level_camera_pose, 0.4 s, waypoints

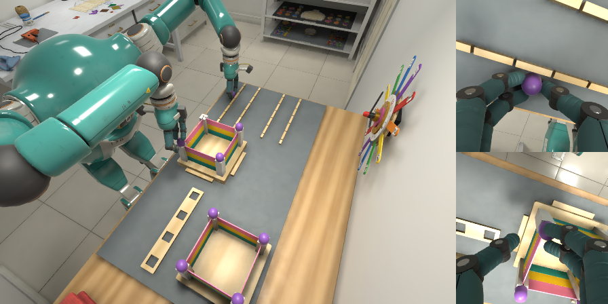R -158 505 435, 1 100 2, 9 -2 100, 28, tips 0 -23 146, 12 22 146, -12 21 146. L 0 622 803, 1 100 0, -20 0 -98, 14, tips 0 18 146, 12 -16 147, -12 -11 146. Camera 651, -2 79 61, 100 3 0
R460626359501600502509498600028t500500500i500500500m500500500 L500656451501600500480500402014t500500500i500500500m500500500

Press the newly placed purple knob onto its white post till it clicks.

R461626363500600501509499600028t500501500m500501500 L500656451501600501480501402000t500491497i500508498m500504499
